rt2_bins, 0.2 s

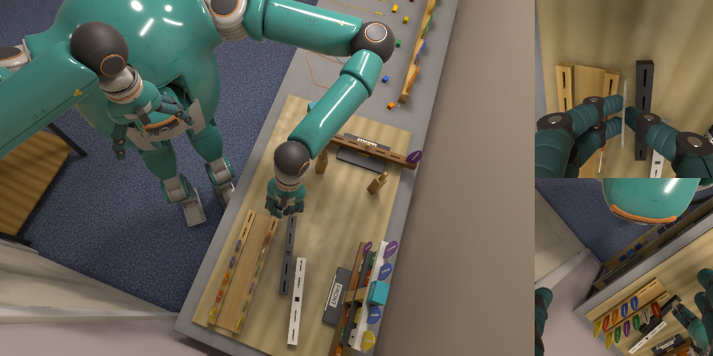R 263 -16 381, 0 0 -100, -19 98 0, 126, tips 0 -75 146, 12 74 147, -12 74 147. L 446 191 122, 14 -11 -98, 60 80 0, 0, tips 0 8 145, 12 -7 146, -12 -6 147. Base. Camera 664 57 985, -34 15 -93, 41 91 -1

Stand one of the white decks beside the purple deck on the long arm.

0 128 128 128 128 128 128 0 128 128 128 128 128 128 128 128 128 124 169 134 126 130 167 255 128 128 128 128 128 128 128 128 128 128 128 128
